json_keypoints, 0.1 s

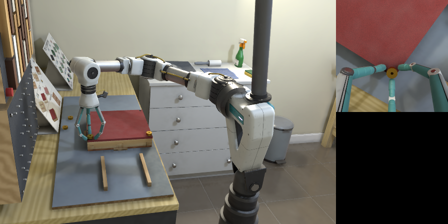R 608 -290 80, 0 0 -100, -6 100 0, 33, tips 0 -23 200, 19 11 199, -20 11 200. Base. Camera 625 943 784, -25 -87 -43, -97 24 7
{"arm": {"points": [607.8, -290.3, 199.8, 609.2, -316.5, 79.8, 605.9, -264.1, 79.8], "thumb": [0.0, -22.9, 199.5], "index": [19.5, 11.3, 199.2], "middle": [-19.6, 11.1, 199.6]}, "base": [0.0, 0.0, 0.000]}

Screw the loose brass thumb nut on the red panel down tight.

{"arm": {"points": [607.1, -290.0, 199.4, 624.5, -309.4, 79.4, 589.1, -270.8, 79.4], "thumb": [0.0, -22.7, 199.9], "index": [19.6, 10.8, 199.1], "middle": [-19.8, 10.8, 199.6]}, "base": [-0.1, 0.0, 0.000]}
